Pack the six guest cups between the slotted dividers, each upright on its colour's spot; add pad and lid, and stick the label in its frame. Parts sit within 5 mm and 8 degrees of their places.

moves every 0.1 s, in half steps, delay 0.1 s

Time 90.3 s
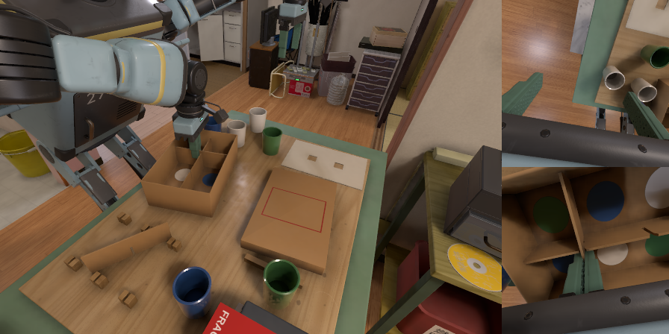C540 R468602385500600499479499402001e431520323 L532551459500600500455499411110e494513524

R500520500
R500520500
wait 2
R498510499
R498500499502500501515
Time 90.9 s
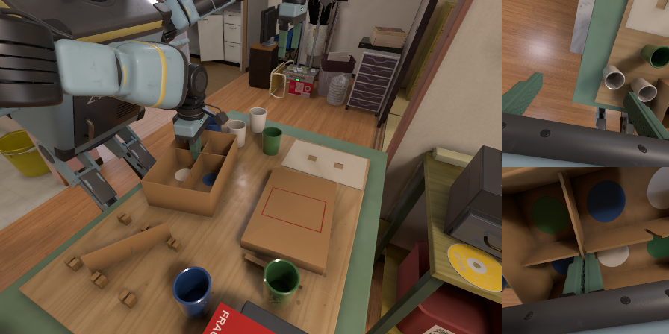C540 R468603385500600499479499402001e432521323 L532551459500600499455499411110e494513524

R498498499
R500498500
hold
R500496500
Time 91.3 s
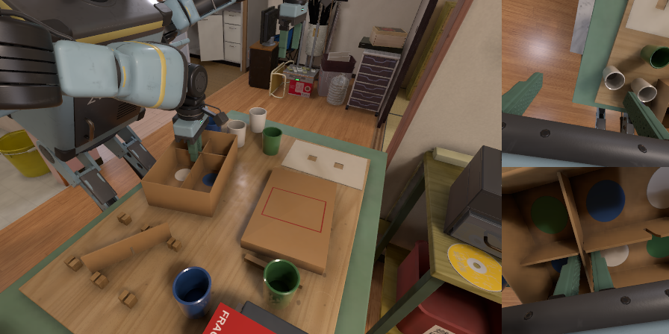C540 R468603385500600499479499402016e431521323 L532551459500600500455499411110e494513524

R500480500
R501460498
R498434490498496499500
R493418477498492499500
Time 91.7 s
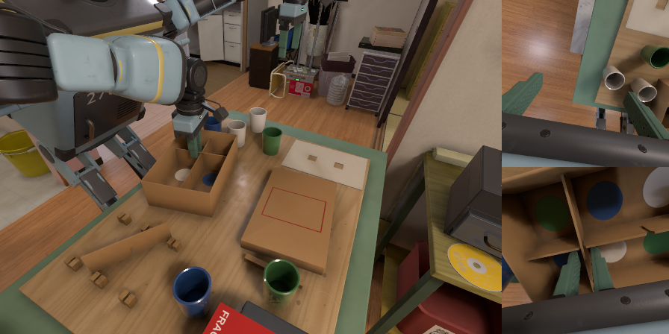C540 R468599385500600499479499402016e430519322 L532551459500600500455499411110e494513524

R481432445500484500500e443468456
R469458413500474500504e424484436
R464482396500468500500
R463494393500466500500
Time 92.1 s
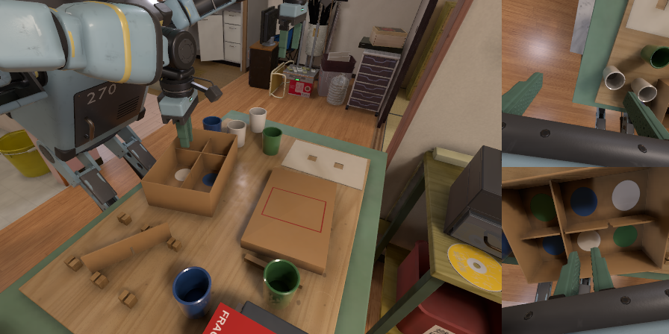C540 R464584374500600499491499400019e418513314 L532551459500600499455499411110e494513524

R463500393499468502500
R465500394499468502500e409522449
R465502394499466502500e409520458
R464500396498466499500e408524464
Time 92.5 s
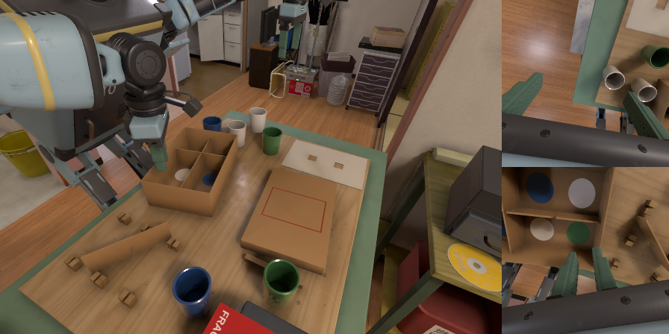C540 R455584350500600500516500401020e398518300 L532551459500600499455499411110e494513524

R463502393498466499500e409532469
R464508396498466499500e413530478
R469522404499470502500
R473532419499476502500
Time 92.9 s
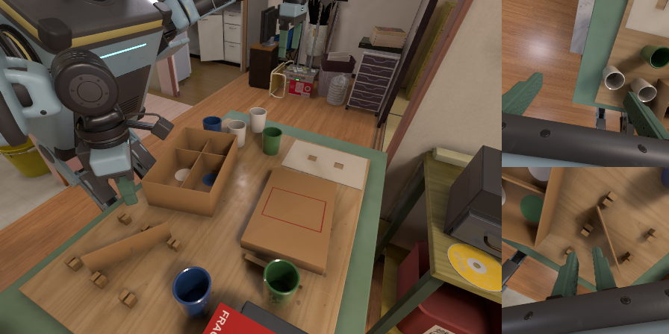C540 R447585327500600500541500409020e378524293 L532551459500600499455499411110e494513524

R482536448500484500500
R492532479498492499500
R500518496
R500506500
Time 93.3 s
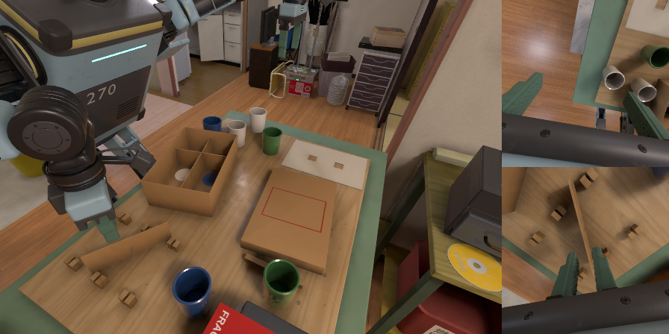C540 R443592315500600500552500415020e369530292 L532551459500600499455499411110e494513524

hold
hold
R500512500
R502526501
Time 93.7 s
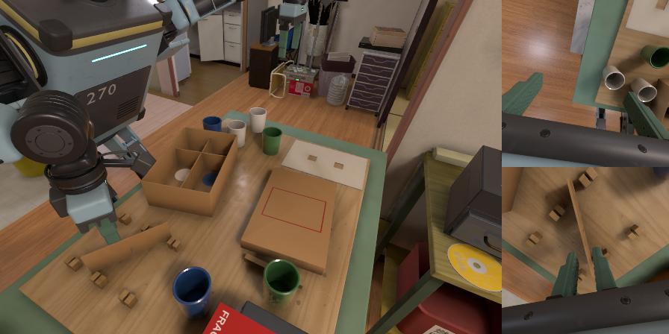C540 R443593315500600499553500415020e369530292 L532551459500600500455499411110e494513524

R501542503502500501500
R499548502
R500540500
R500526500e508500502
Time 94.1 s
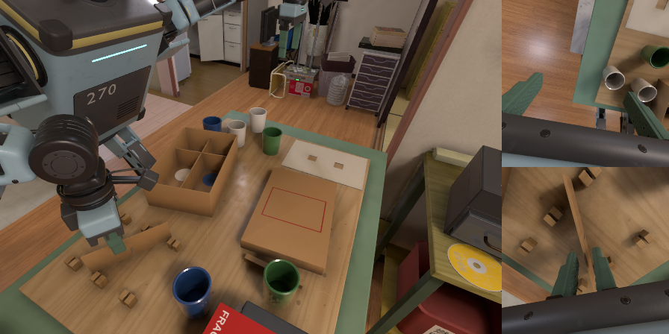C540 R442602315499600500553501415020e370533291 L532551459500600500455499411110e494513524

R500512500e506498501
hold
hold
R500502500500500500480
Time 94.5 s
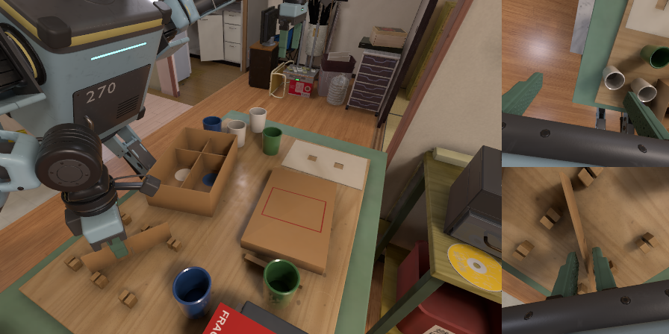C540 R443604315499600500553501415020e371533291 L532551459500600500455499411110e494512524

R500500500
hold
hold
hold
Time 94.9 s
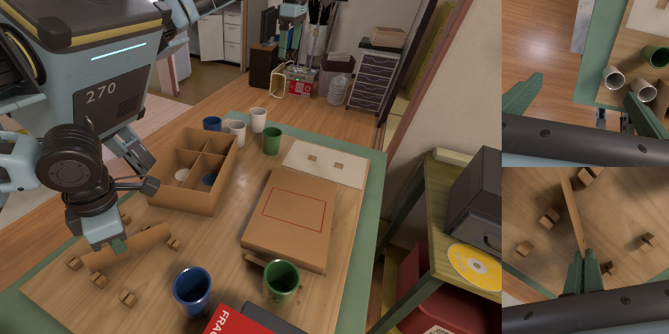C540 R443604315499600500553501415001e371533291 L532551459500600500455499411110e494512524

hold
R500484500
R500464500
R500440500
R502422501
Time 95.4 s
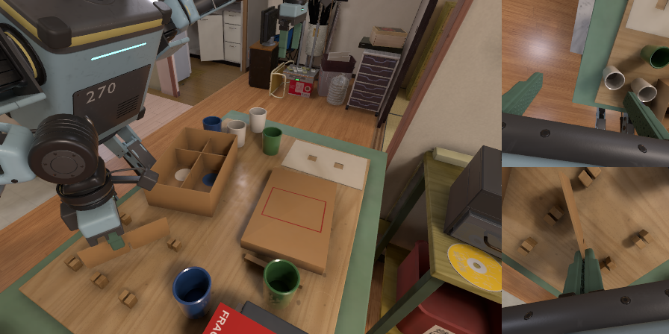C540 R443599315499600500553501415001e371533292 L532551459500600500455499411110e494512524

R502412505500502500500e497466505
R506412516500506500500
R517430545499516502500
R528454572499526502500
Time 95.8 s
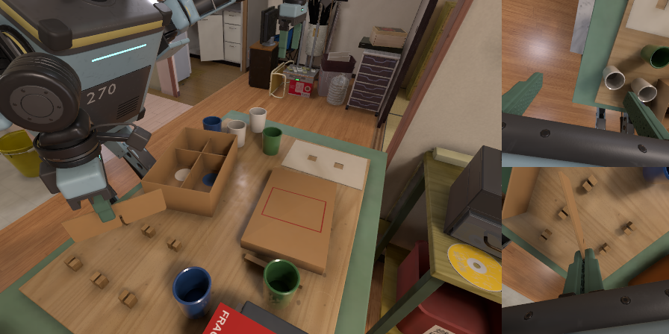C540 R444580318500600500549500413001e370526292 L532551459500600500455499411110e494513524

R534478588500530500500
R536492594500532500500e574466521
R536498594500534500500e578464527
R536500594500534500500e580468532
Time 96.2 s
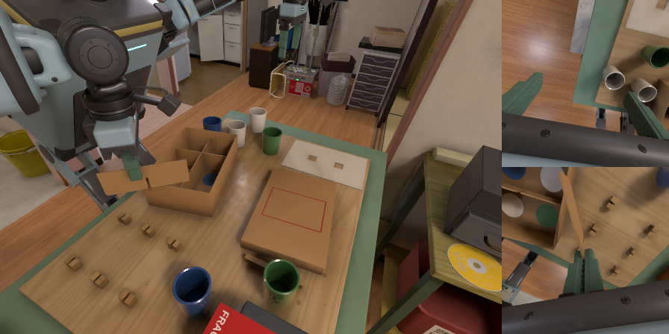C540 R452575337499600499528499404001e385519296 L532551459500600500455499411110e494513524

R537504592503532499500e578476536
R535508591503532499500e577478542
R533516581500530500500e573484542
R526526567500524500500e565492541
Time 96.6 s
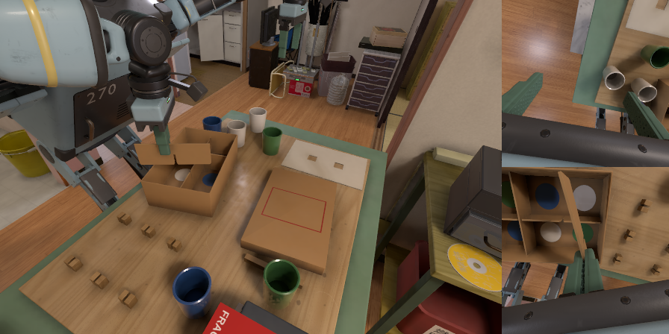C540 R460577357499600499503499400001e402512304 L532551459500600500455500411110e494513524

R516530542500516500500
R509524519501508498500
R502514505
R499506502
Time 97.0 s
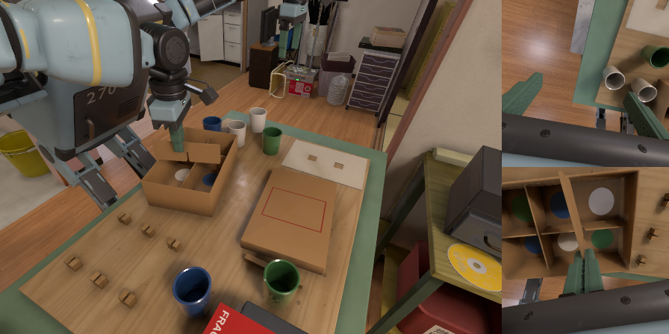C540 R463582365500600499493499400001e413512310 L532551459500600500455499411110e494513524

hold
hold
R501512498500502500500
R503524499500506500500
R502526501500514500500
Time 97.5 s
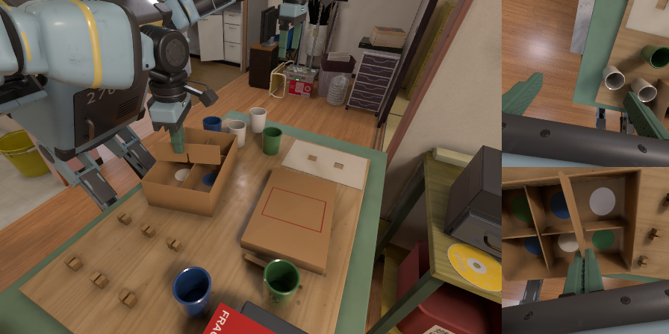C540 R463584365500600499492499400001e413513310 L532551459500600500455499411110e494513524

R501524503500520500500
R500524504500516500500
R499524502500508500500
R500532500500504500500
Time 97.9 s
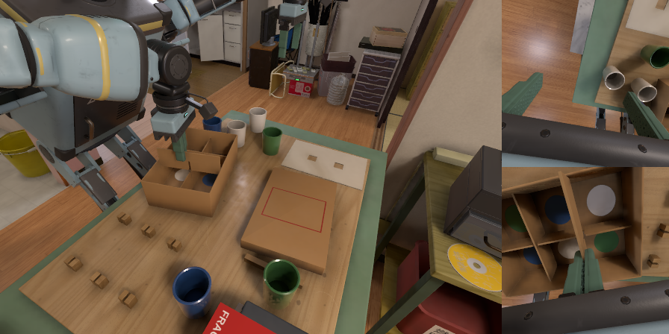C540 R464589366500600499481499402001e415515310 L532551459500600500455499411110e494513524

R500542500
R499550502
R499554502
R498544499e510516502
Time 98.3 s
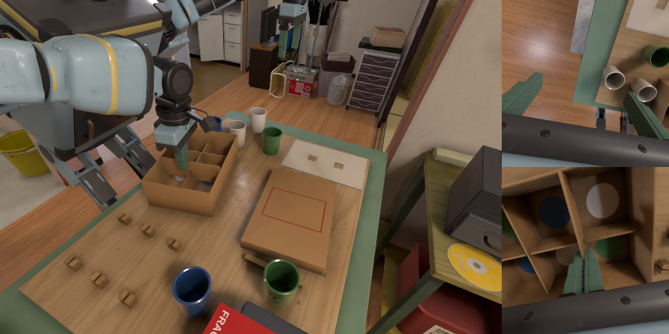C540 R464597366500600499479499402001e417519310 L532551459500600500455499411110e494513524

R500530500
R500524500
R500522500502500501500
hold
